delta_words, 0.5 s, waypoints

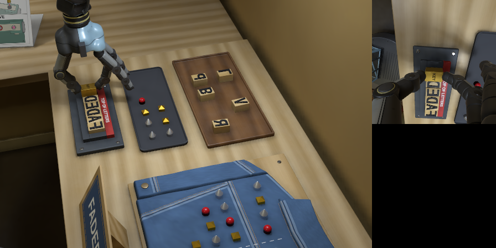R -265 839 1131, 0 100 -1, 97 0 26, 32, tips 0 -29 176, 30 100 175, 0 27 178, -30 99 175. Camera 873, -2 65 76, 100 2 0

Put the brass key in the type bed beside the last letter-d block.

R right 2 down 2 near 4 tipaway 0 close 15t500512496i500500500m500482494r500500500
